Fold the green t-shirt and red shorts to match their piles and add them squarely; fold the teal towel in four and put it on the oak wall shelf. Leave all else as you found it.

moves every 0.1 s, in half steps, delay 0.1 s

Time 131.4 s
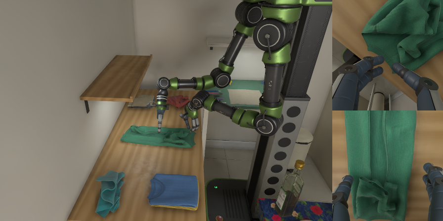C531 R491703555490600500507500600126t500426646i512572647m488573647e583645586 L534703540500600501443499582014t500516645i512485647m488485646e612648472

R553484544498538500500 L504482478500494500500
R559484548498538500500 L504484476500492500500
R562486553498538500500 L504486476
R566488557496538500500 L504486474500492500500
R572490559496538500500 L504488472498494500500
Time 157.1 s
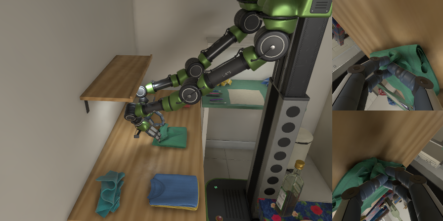C531 R493711565574567493557443559000t500492644i512504647m488496643e542628585 L488711528574567492456557569000t500508644i512495647m488503643e528621500

hold
hold
hold
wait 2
R506496500
hold
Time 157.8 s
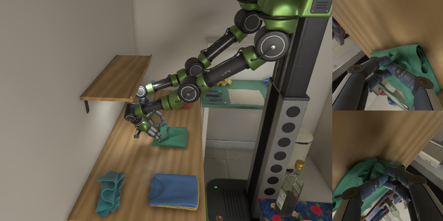C531 R493711565574567493557443559000t500492644i512504647m488496643e542628585 L488711528574567492456557569000t500508644i512495647m488503643e528621500

hold
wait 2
Rt500520489 Lt500480489
Rt500514492i500487492m500495496 Lt500486493i500513493m500505497
R502496500t500502498i500501497m500509501 L504494498t500498498i500500497m500492501
Rt500492502i500512500m500518503 Lt500509502i500489500m500482503
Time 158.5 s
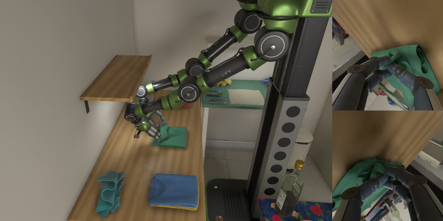C531 R493710565574567493557443559000t500492643i512506646m488501644e542628585 L488711528574567492456557569000t500507643i512494646m488499644e528621500

Rt500489503i500513500m500518503 Lt500511502i500488500m500482502
Rt500488503i500513500 Lt500513503i500487501m500486502
Rt500494501i500506500 Lt500505501i500494501
Rt500498500i500502500 Li500498500
Rt500501500 Li500501500
hold
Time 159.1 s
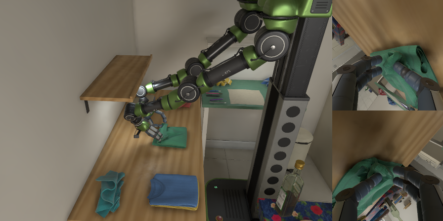C531 R493710565574567493557443559018t500482646i512518646m488517647e542628585 L488711527574567492456557569019t500519646i512483647m488483646e528621500

Ri500499500 L504496500
R502496500
hold
L504494498
R502496500 Le486482501
hold
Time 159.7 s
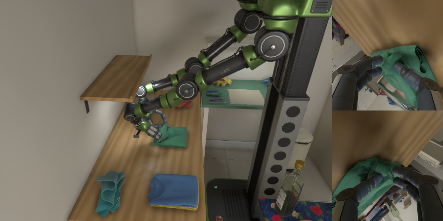C531 R493710565574567493557443559018t500482646i512517646m488517647e541628585 L487711528574567492456557569019t500519646i512483646m488483646e525617501

hold
hold
hold
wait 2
R496494502500502506500t500496500i500503501m500503500 L496494500501500508500t500498500i500502500m500502500e533546490
R490492505501502514500t500494500i500506501m500506500 L492490497503500516500t500495498i500503499m500503499e568592481
